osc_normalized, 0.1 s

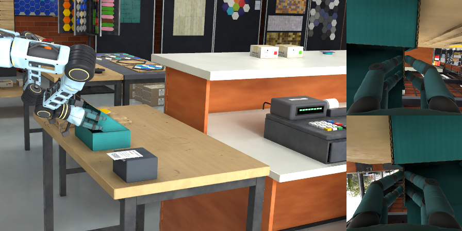R 481 -100 90, 94 -2 -34, 4 100 5, 0, tips 19 -8 130, 19 6 130, -19 7 130, -19 -7 130. L 483 105 92, 94 1 -34, -3 100 -5, 0, tips 19 6 131, 19 -8 131, -19 -7 131, -19 7 131. Base. Camera -172 -1875 581, 46 85 -24, 88 -47 4

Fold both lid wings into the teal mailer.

[0.000, 0.000, 0.000, 0.000, 0.000, 0.000, 0.99, 0.000, 0.000, 0.000, 0.000, 0.000, 0.000, 0.000, 0.000, 0.000, 0.000, 0.000, 0.000, -0.014, 0.002, 0.006, 0.000, 0.000, 0.000, 1.00, 0.000, 0.044, 0.013, 0.000, -0.056, 0.019, 0.000, -0.056, 0.019, 0.000, 0.050, 0.025, 0.000, 0.000, 0.000]
